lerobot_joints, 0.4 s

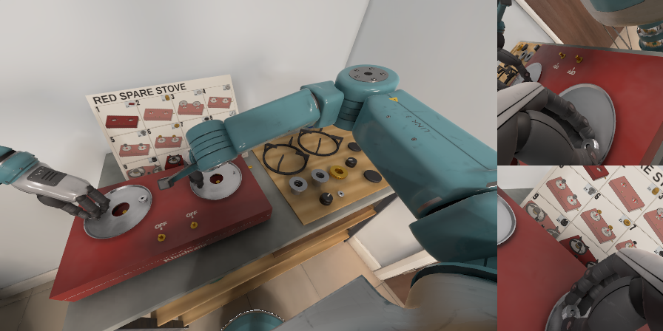R joints 107 24 -99 116 52 -76 95, 504 -12 915, 3 10 -99, 99 12 4, 11, tips 14 32 124, 24 58 125, 6 58 125. L joints 108 50 -100 85 128 -79 -79, 502 239 916, -1 6 -100, 33 94 5, 11, tips 18 -34 124, 24 -59 125, 6 -59 125. Torso joints 222. Base. Head -23 46. Camera 179 -31 1276, 64 -27 -72, -39 -92 0
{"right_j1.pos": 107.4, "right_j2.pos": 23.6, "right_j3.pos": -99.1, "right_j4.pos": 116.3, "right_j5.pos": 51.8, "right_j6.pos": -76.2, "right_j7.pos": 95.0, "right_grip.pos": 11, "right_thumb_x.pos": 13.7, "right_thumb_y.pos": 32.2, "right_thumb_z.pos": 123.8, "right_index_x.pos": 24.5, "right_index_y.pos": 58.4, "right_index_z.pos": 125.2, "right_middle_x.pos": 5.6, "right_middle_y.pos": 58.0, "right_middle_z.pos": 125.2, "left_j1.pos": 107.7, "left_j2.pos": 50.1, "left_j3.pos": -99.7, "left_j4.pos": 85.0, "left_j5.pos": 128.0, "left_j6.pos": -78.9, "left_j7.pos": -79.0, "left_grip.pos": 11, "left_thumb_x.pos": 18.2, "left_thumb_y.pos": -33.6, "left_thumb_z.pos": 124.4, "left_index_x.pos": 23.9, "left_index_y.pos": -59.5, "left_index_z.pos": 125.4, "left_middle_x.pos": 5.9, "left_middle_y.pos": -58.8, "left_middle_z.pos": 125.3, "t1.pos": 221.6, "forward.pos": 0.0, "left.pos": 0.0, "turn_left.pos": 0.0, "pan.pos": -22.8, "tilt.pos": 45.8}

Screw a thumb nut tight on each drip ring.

{"right_j1.pos": 107.5, "right_j2.pos": 6.5, "right_j3.pos": -97.2, "right_j4.pos": 99.3, "right_j5.pos": 66.7, "right_j6.pos": -104.2, "right_j7.pos": 132.7, "right_grip.pos": 0, "right_thumb_x.pos": 15.8, "right_thumb_y.pos": 44.4, "right_thumb_z.pos": 120.1, "right_index_x.pos": 22.4, "right_index_y.pos": 53.2, "right_index_z.pos": 123.2, "right_middle_x.pos": 5.4, "right_middle_y.pos": 51.1, "right_middle_z.pos": 122.3, "left_j1.pos": 106.9, "left_j2.pos": 32.0, "left_j3.pos": -101.8, "left_j4.pos": 66.6, "left_j5.pos": 125.9, "left_j6.pos": -107.2, "left_j7.pos": -119.2, "left_grip.pos": 0, "left_thumb_x.pos": 13.5, "left_thumb_y.pos": -48.5, "left_thumb_z.pos": 119.5, "left_index_x.pos": 22.8, "left_index_y.pos": -52.5, "left_index_z.pos": 122.5, "left_middle_x.pos": 6.4, "left_middle_y.pos": -51.6, "left_middle_z.pos": 122.5, "t1.pos": 221.5, "forward.pos": 0.0, "left.pos": -0.1, "turn_left.pos": 0.0, "pan.pos": -22.7, "tilt.pos": 45.8}
